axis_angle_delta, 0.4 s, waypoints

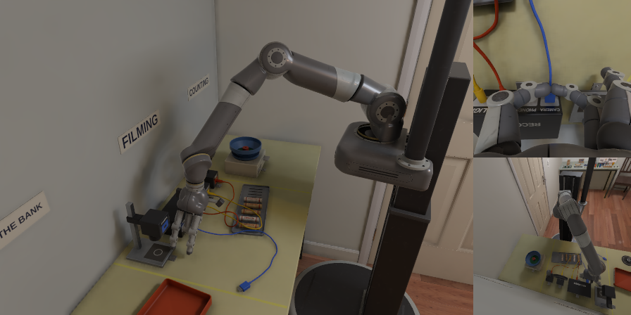R 564 408 38, 8 6 -99, -16 99 5, 0, tips 0 -15 158, 30 98 175, 0 7 160, -30 96 175. Base. Camera 7 1149 834, 40 -78 -49, -89 -45 -1

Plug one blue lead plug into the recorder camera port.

position: 0.2 0.1 -0.2; rotation: 0.36 -0.90 0.23 0.3; thumb: 0.0 0.7 -0.4; index: 0.0 -0.4 0.2; middle: 0.0 -1.1 -0.7; ring: 0.0 -0.2 0.0
base: -0.1 0.0 0.0
